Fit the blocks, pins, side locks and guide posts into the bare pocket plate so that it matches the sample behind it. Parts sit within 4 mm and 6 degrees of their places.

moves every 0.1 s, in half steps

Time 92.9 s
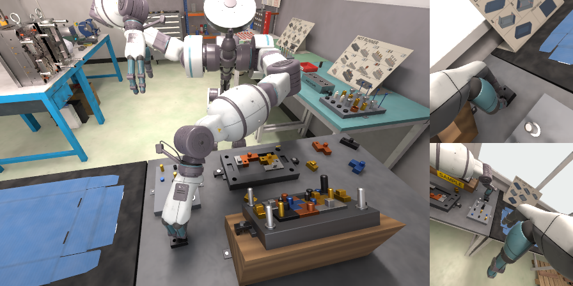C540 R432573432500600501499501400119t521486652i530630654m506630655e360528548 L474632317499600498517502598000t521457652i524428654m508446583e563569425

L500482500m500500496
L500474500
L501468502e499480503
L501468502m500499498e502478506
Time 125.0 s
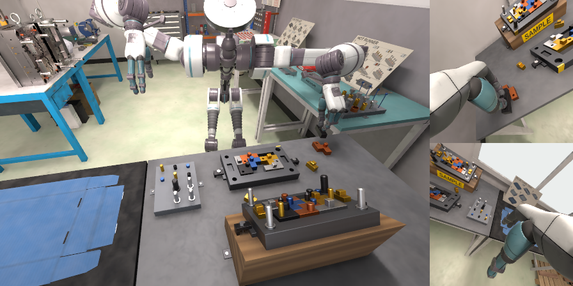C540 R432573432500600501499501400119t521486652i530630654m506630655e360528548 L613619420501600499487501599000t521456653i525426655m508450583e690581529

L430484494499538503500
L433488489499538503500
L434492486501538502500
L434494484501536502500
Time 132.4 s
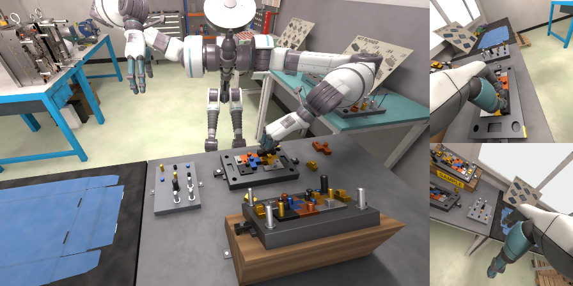C540 R432573432500600501499501400119t521486652i530630654m506630655e360528548 L551624391489598519589501545000t521457654i526427655m508455590e663576467

hold
hold
L500502500
L500506500
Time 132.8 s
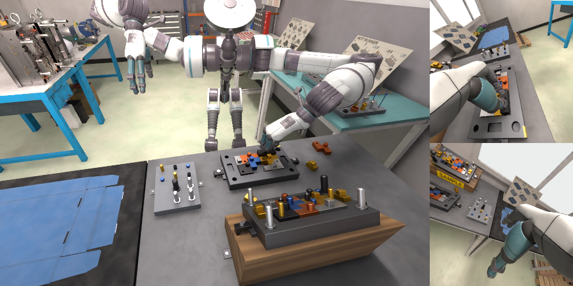C540 R432573432500600501499501400119t521486652i530630654m506630655e360528548 L551624390489598519589501545000t521457654i526427655m508455590e663576467

L500508500e500500500
L500510500e501496502
L501510502500498500500
L501510502
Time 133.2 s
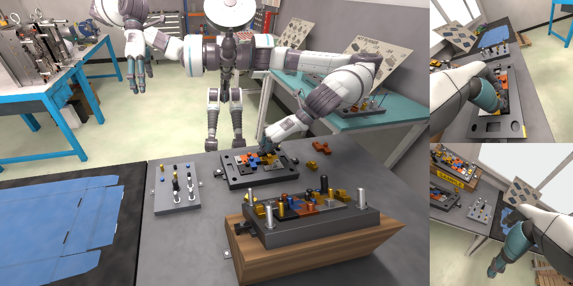C540 R432573432500600501499501400119t521486652i530630654m506630655e360527548 L551626391489598519589501546000t521457654i526427655m508455590e663575467

L501510502
L500504500
hold
L500498500
hold
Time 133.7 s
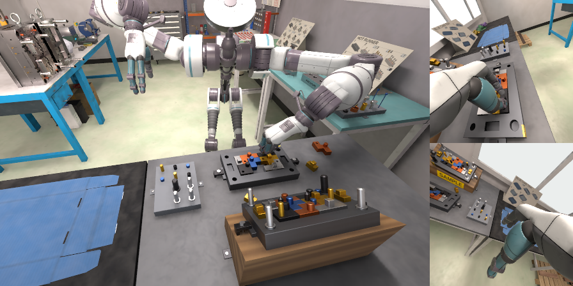C540 R432573432500600501499501400119t521486652i530630654m506630655e360527548 L551628391489598519589501546000t521457654i526427655m508455590e663576467

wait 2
L501500502t501493498i500507498
Lt501500500i500501500
L500498500t500501500i500499500
hold
Lt500501500i500499500
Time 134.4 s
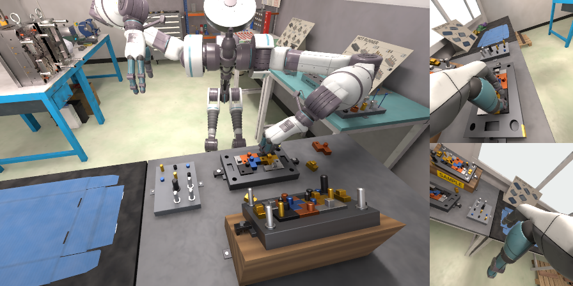C540 R432573432500600501499501400119t521486652i530630654m506630655e360527548 L551628391489598519589501546000t521460654i526425655m508455590e663576467

Li500499500
Lt501505500i500495500m500499500
Lt500506499i498494499m500495502
Lt500504499m501494502
Li498499500m501494502
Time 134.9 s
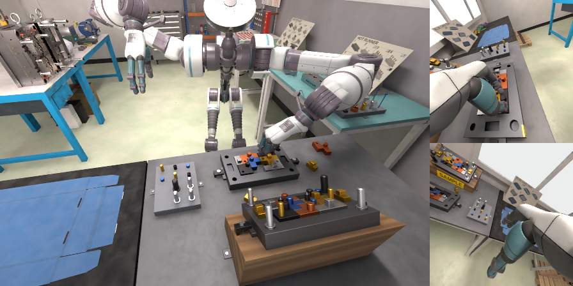C540 R432573432500600501499501400119t521486652i530630654m506630655e360527548 L551628391489598519589501546009t521465653i524419655m508451591e663576467

Lm500498500
Lm500498500
L503494501m500498500
L505480503
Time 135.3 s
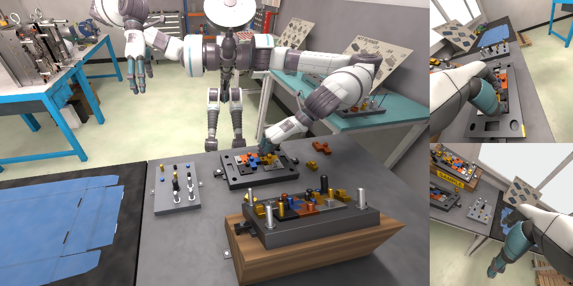C540 R432573432500600501499501400119t521486652i530630654m506630655e360527548 L551627391489598519589501546011t521465653i524420655m509448592e664576467

L514468504498502501500m500498501
L528462508497504499500
L544466513496506499500
L563470517495506497500e531494542
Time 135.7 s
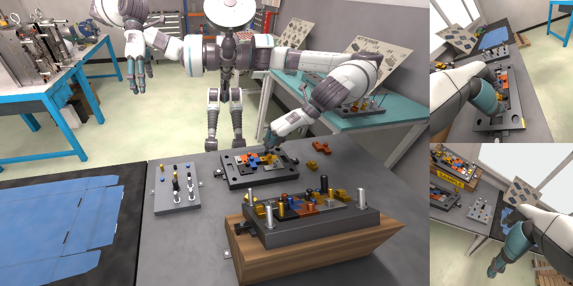C540 R432573432500600501499501400119t521486652i530630654m506630655e360527548 L556620392490598517590502544012t521465653i524420655m509446593e666575471

L578482520493508498500e537494553
L590488523493512498500
L595494525493512498500
L599498526493512498500
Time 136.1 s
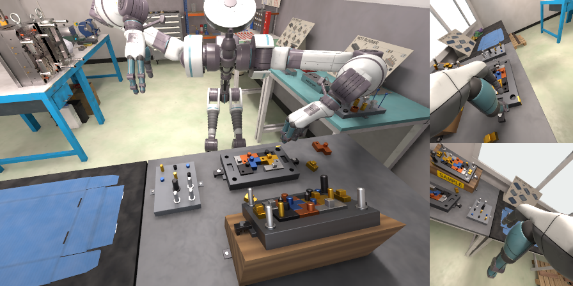C540 R432573432500600501499501400119t521486652i530630654m506630655e360528548 L574617397492599512593503537012t521465653i524420655m509446593e675576484

L601502525491512497500e534508564
L601500525491512497500
L599500526491512499500
L597502526493512498500
